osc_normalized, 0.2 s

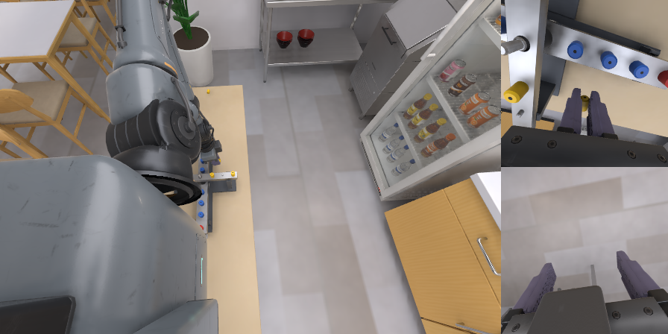R 520 -214 964, 21 0 -98, 0 -100 0, 94. L 60 455 945, 13 1 -99, -10 100 0, 14. Base. Head 85 65. Camera 165 61 1691, 4 43 -90, 100 -9 0

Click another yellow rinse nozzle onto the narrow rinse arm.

[0.000, 0.000, 0.000, 0.000, 0.000, 0.000, -1.00, -0.122, -0.038, 0.083, -0.021, 0.070, 0.426, 1.00, 0.000, 0.000, 0.000, 0.000, 0.000]
